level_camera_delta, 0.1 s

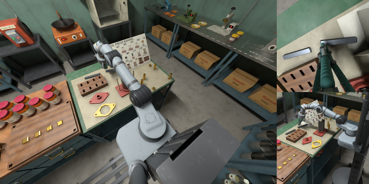R -348 677 761, -18 94 29, 67 -9 73, 3. Base. Camera 746, 0 83 55, 100 0 0

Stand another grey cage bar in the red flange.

R498510503500499500504 B500500500
